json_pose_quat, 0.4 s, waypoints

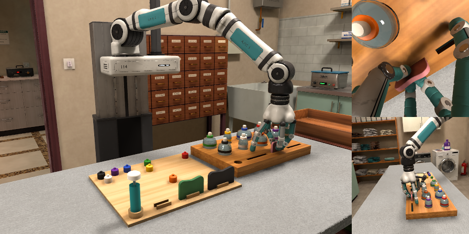R 658 345 57, -1 3 -100, 99 10 -1, 6, tips 0 -12 147, 89 -29 145, 7 8 147, -6 8 147, -89 -29 145. Base. Camera 1358 -375 382, -88 42 -23, 43 90 -1
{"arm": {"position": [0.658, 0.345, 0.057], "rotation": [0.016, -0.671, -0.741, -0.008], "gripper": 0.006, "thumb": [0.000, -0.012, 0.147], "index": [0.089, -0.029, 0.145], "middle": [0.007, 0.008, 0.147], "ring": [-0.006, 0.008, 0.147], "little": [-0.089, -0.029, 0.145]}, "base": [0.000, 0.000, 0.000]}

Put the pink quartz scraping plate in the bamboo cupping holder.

{"arm": {"position": [0.658, 0.345, 0.056], "gripper": 0.019, "thumb": [0.000, -0.021, 0.146], "index": [0.099, -0.032, 0.140], "middle": [0.012, 0.015, 0.147], "ring": [-0.012, 0.015, 0.147], "little": [-0.099, -0.032, 0.140]}}
